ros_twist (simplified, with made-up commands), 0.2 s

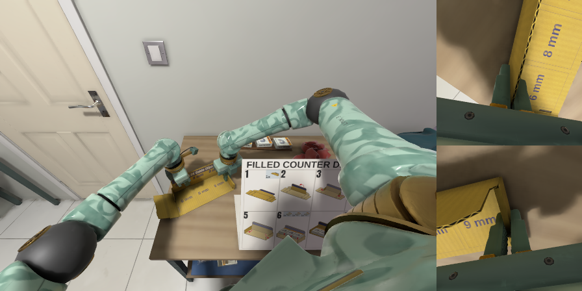R 450 -292 21, 0 -1 -100, -9 -100 1, 6. L 513 -127 39, 0 -18 -98, -100 9 -2, 1. Base. Head -33 42. Camera 143 -45 561, 63 -41 -66, -54 -84 0

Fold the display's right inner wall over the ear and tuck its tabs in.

right_twist: {linear: {x: 0.003, y: -0.001, z: -0.010}, angular: {x: 0.01, y: 0.03, z: 0.00}}
right_gripper: {position: 0.006}
left_twist: {linear: {x: 0.000, y: 0.000, z: 0.000}, angular: {x: 0.00, y: 0.00, z: 0.00}}
left_gripper: {position: 0.000}
cmd_vel: {linear: {x: 0.000, y: 0.000}, angular: {z: 0.00}}
head: {pan: 0.00, tilt: 0.00}
